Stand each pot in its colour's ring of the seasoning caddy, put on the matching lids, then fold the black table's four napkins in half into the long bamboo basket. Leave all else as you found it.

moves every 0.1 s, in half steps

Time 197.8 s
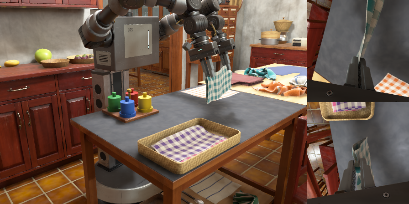C517 R558552510528594479425535556011e481471509 L585552548528594480425535556003e577470618

R533498457495494493500 L524498464493494493500
R526498467494494495500 L519496472494494495500
R517498478496496496500 L512498481496496496500
R509496487 L505498489
R505498494 L503500494
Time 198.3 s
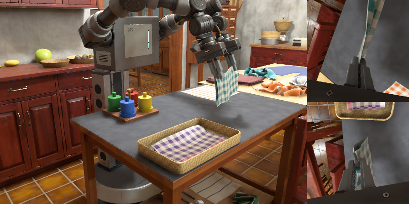C517 R565552501533592478424540551011e482473508 L591551540534592478424540551003e574472614

hold
hold
hold
R498500500
B500500496
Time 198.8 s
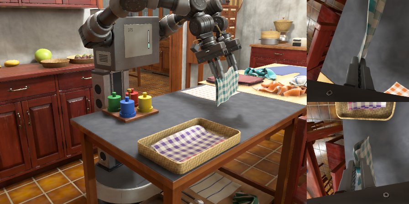C517 R565551501534591478424540551011e482473508 L591551540534591478424540551003e574472614

B500500485
B500500468
R496500498 L496498498 B500500452
R494500495 L494498495 B500500440
R494498495 L494498495 B500500432
